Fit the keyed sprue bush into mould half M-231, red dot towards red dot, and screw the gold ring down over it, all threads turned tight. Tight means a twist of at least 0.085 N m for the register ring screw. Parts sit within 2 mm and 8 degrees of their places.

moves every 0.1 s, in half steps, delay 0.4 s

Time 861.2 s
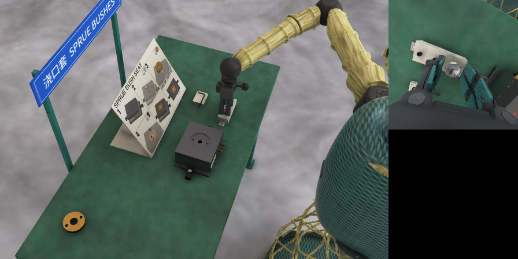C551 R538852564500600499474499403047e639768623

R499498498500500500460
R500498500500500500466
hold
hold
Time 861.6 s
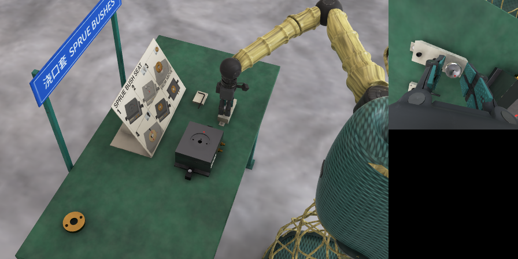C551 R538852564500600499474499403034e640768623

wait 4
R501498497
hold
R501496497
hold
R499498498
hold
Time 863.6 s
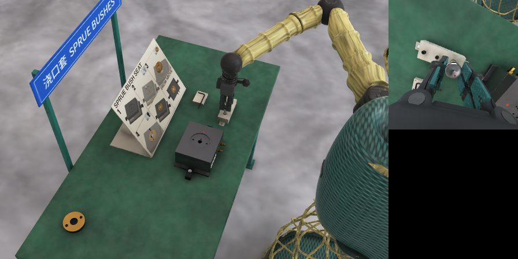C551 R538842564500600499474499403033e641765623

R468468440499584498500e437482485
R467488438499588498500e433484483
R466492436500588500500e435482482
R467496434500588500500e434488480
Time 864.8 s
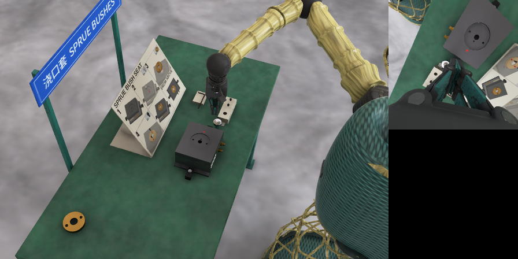C551 R523821536500600500400500505000e613753615

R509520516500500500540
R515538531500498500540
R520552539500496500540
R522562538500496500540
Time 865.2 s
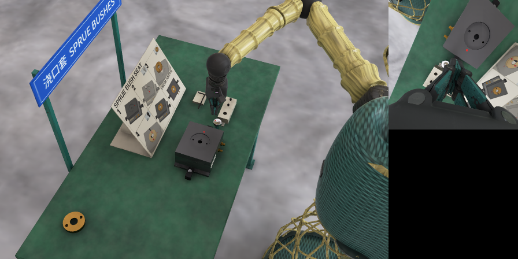C551 R523821536500600500400500505000e613753615

R518564531500498500529
R510552517
R503534505
R502514499
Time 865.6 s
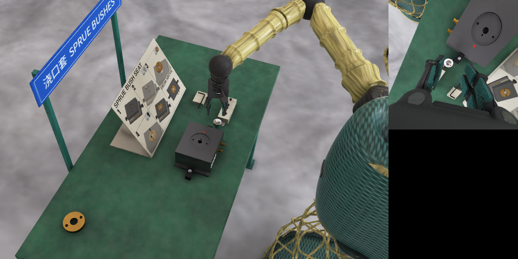C551 R527831543500600500400500504058e620758618

hold
hold
hold
hold
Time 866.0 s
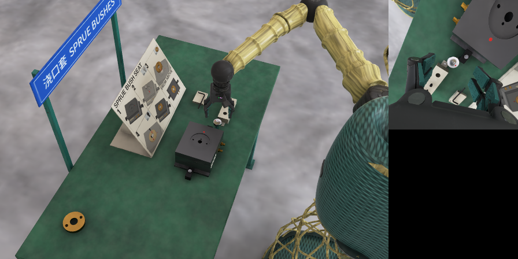C551 R528841547500600500400500503084e622761619

R499500498
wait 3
R500508500500500500490e501514502
R499518498500500500469e498516501
R499532498
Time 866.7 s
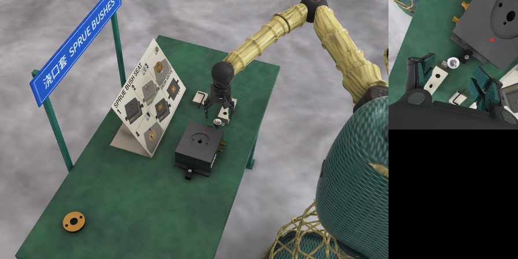C551 R529841547500600500400500503084e622761619

R499542498500500500462
R499540498
R500534500
R502524499
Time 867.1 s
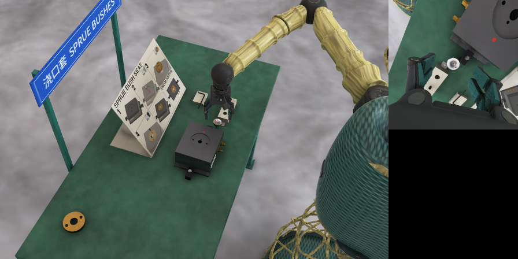C551 R528844547500600500400500503084e622763619

R502514499
hold
hold
R499498498499500503460
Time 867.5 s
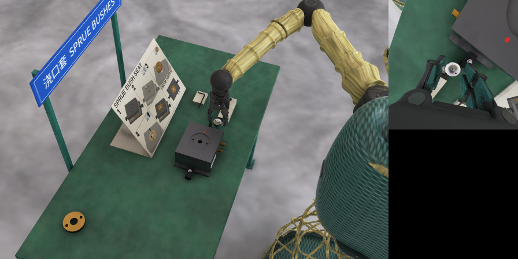C551 R528852547501600500400501503046e620766619

R499500498499500503460
R500500500500500500460
R500500500502500499490
R499500498500500500490
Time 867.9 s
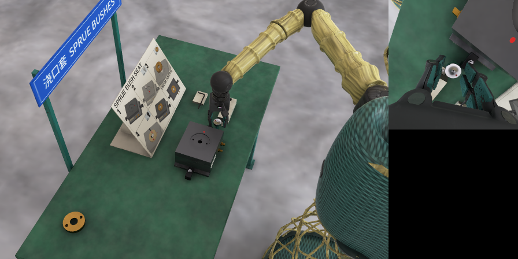C551 R528853547500600500400500503044e620766619

R499500498500500500490
hold
hold
hold
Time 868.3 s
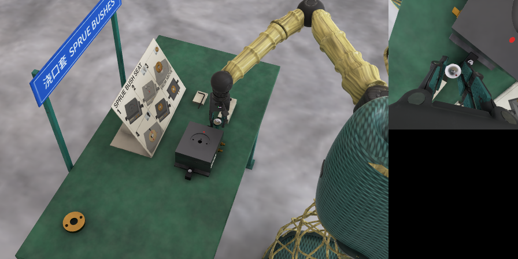C551 R528853547500600500400500503034e620766619

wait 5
R500500500
R500502500
hold
hold
R500490500
R500476500
R502460499
R501448497
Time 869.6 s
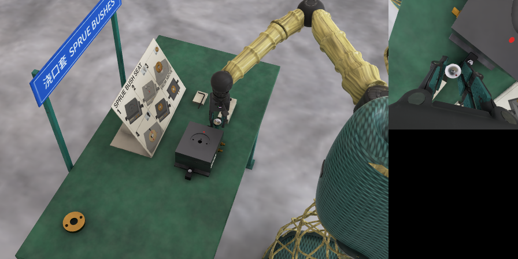C551 R528853547500600499400500503034e620766619

R496432493500506500500e504478500
R494420485500516500500e495478496
R487414468501536497500
R477416451499556498500
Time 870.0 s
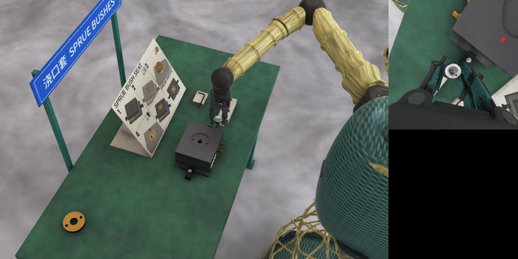C551 R528846547499600500400499503034e622763619

R468434435500572500500
R464456428500582500500
R463474427500588500500e425476464
R463486427500588500500e428484465
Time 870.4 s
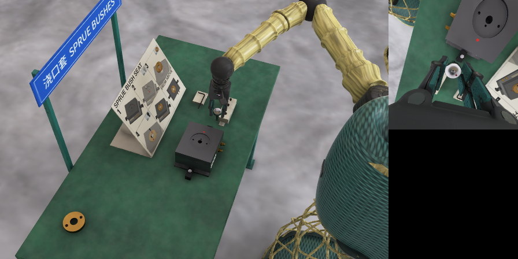C551 R525828541500600499404500529034e617756617

R468500431500580500500e436488467
R474510441498568501500
R485520465498542501500
R495522487500518500500
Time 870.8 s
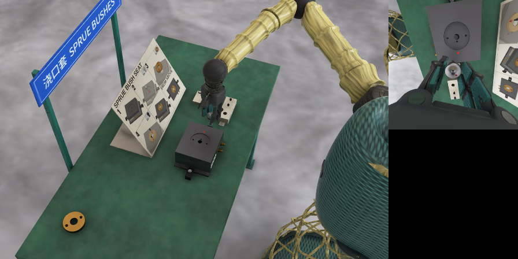C551 R519821527500600500434500575034e606751612

R499516498
hold
hold
hold
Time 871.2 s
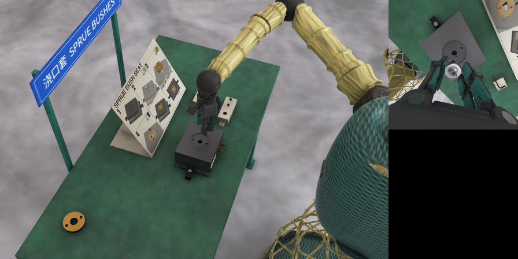C551 R514825517500600500471500596034e593750605

hold
hold
hold
R501498497
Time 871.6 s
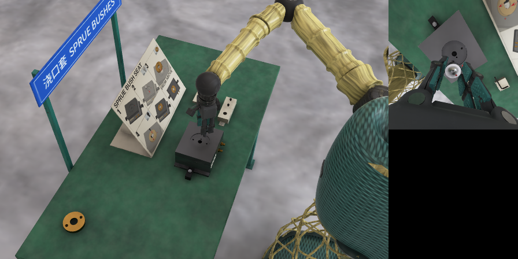C551 R514826517500600500471500596034e593750605

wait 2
R494504497
R488510495
R482518492
R478522489
R483522491
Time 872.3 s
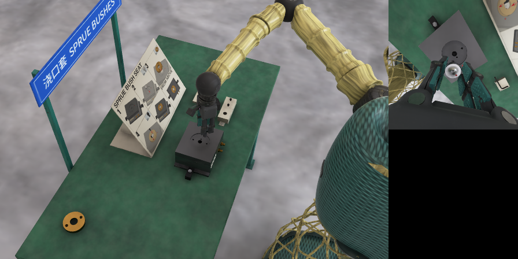C551 R513826517500600500471500596034e593750605

R493518495
R497514499
R500512500
R500512500
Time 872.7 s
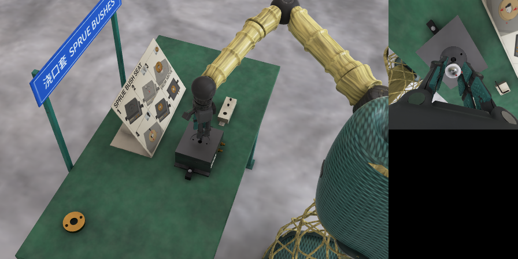C551 R509831515500600500471500596034e588752602

R502510499
R502508499
R502504499
hold
